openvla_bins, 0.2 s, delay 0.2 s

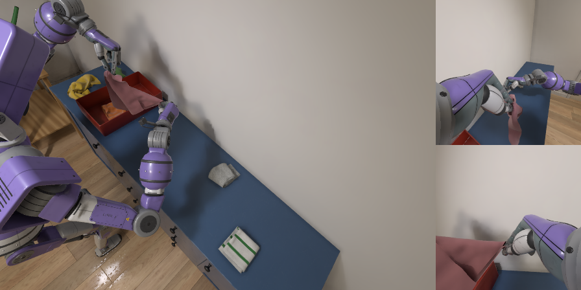R -246 -176 940, -51 -41 75, 73 -66 14, 0, tips 15 41 126, 16 54 126, 7 45 63, -10 43 56. L -390 -271 786, -5 88 48, -99 0 -11, 0, tips 10 -39 124, 17 -52 126, 6 -45 63, -10 -43 56. Base. Camera 1000, 16 -53 -83

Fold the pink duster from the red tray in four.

136 122 119 115 139 132 1 128 128 128 128 128 128 128 128 128 128 128 128 121 130 132 120 122 125 0 128 128 128 128 128 128 128 128 128 128 128 128 128 128 128
